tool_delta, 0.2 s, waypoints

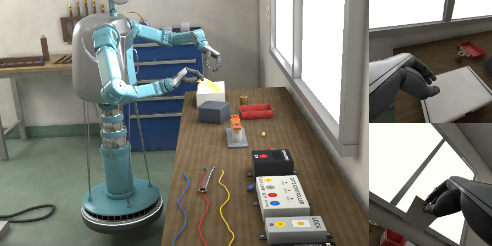R 43 536 2195, 94 33 -5, 32 -94 -11, 0, tips 15 42 125, 21 54 125, 4 53 126. L 112 553 2511, -17 78 -61, -98 -17 7, 15, tips 15 -32 124, 21 -61 126, 4 -61 125. Base. Camera 713, -2 32 95, 100 6 0

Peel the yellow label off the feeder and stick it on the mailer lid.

R555495499501508497500t500505499i500498500m500498499 L500500500500500500501t500500500i500500500m500500500 B500500500
